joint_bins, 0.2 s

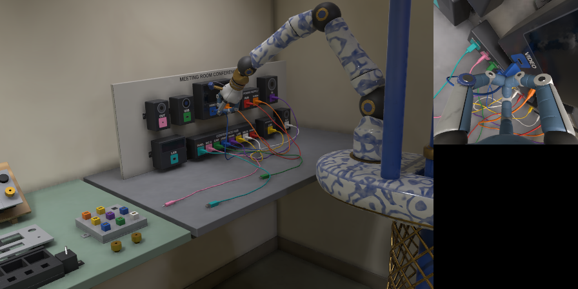R joints 6 30 24 98 -60 24 127, 686 87 203, 65 -4 -76, 29 -91 30, 0, tips 0 -9 133, 5 3 130, -7 7 134. Torso joints 513. Base. Camera -556 1262 526, 71 -65 -26, -69 -73 -5

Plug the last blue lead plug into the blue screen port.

132 130 132 125 134 127 123 1 128 128 128 128 128 128 128 128 128 128 128 128 128
